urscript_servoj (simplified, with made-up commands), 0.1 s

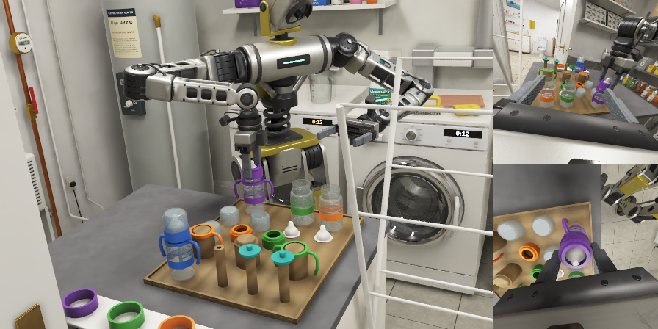R joints 103 71 -112 135 -94 80 -159, 306 -254 135, 0 -1 -100, -67 74 0, 57. L joints 38 50 -70 123 -2 3 -126, 376 -17 195, 35 -94 0, -94 -35 0, 110. Torso joints 472. Base. Camera 1519 -789 655, -86 37 -36, 42 91 -8
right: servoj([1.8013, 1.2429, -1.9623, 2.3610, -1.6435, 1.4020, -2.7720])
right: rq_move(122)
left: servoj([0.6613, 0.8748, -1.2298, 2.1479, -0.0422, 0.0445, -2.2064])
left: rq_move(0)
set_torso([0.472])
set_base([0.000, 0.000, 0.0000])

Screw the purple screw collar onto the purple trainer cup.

right: servoj([1.7988, 1.2432, -1.9595, 2.3610, -1.6436, 1.4030, -2.7284])
right: rq_move(146)
set_base([0.000, 0.000, 0.0002])
